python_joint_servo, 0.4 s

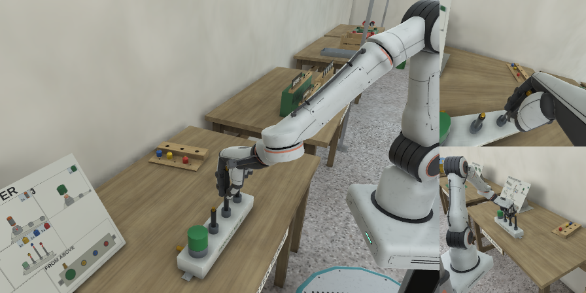R joints -21 10 120 -75 63 105, 592 39 136, 16 -6 -99, 47 -87 13, 0, tips 21 57 175, 34 74 177, 8 82 178, -14 61 80, -32 60 72. Torso joints 475. Base. Camera 585 794 697, 3 -88 -48, -100 -4 1
arm.servo_j([-0.372, 0.175, 2.093, -1.303, 1.100, 1.840])
arm.gripper.move(0.000)
arm.move_thumb(0.021, 0.057, 0.175)
arm.move_index(0.034, 0.074, 0.177)
arm.move_middle(0.008, 0.082, 0.178)
arm.move_ring(-0.014, 0.061, 0.080)
arm.move_little(-0.032, 0.060, 0.072)
torso.move(0.475)
base.move(0.000, 0.000, 0.000)

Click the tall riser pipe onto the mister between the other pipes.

arm.servo_j([-0.369, 0.167, 2.092, -1.294, 1.100, 1.829])
arm.move_thumb(0.022, 0.066, 0.172)
arm.move_index(0.033, 0.071, 0.176)
arm.move_middle(0.008, 0.076, 0.176)
arm.move_ring(-0.015, 0.061, 0.079)
arm.move_little(-0.031, 0.060, 0.072)
